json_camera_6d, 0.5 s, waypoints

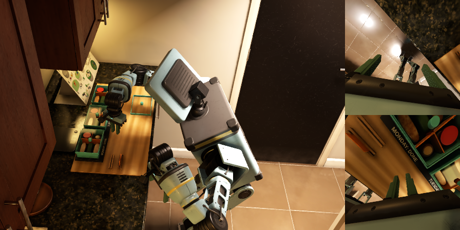R -292 80 1895, -6 73 68, -88 -36 31, 19. L -56 301 1504, -6 74 67, -50 -61 62, 110. Base. Camera 1446, 6 -74 -67
{"right": {"position": [-0.292, 0.080, 1.895], "rotation": [-0.472, 0.577, -0.666, -0.880, -0.357, 0.314], "gripper": 0.019}, "left": {"position": [-0.056, 0.301, 1.504], "rotation": [-0.862, 0.301, -0.409, -0.504, -0.605, 0.617], "gripper": 0.110}, "base": [0.000, 0.000, 0.000]}

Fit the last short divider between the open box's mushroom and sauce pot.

{"right": {"position": [-0.257, 0.182, 1.800], "rotation": [-0.053, 0.672, -0.739, -0.997, -0.080, -0.002], "gripper": 0.019}, "left": {"position": [-0.056, 0.301, 1.503], "rotation": [-0.861, 0.300, -0.409, -0.504, -0.606, 0.616], "gripper": 0.110}, "base": [0.000, 0.000, 0.000]}
